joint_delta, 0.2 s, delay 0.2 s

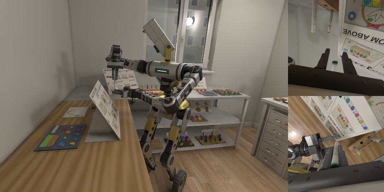R joints 118 79 -87 132 -70 102 -147, 307 -283 280, 13 6 -99, 38 -92 0, 12. L joints 56 -3 -98 102 -33 -39 -93, 307 -286 177, 39 -92 0, 92 39 0, 34. Torso joints 357. Base. Camera 1081 583 495, -76 -58 -29, -61 79 4

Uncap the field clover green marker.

R490507495510488489499488 B500500500
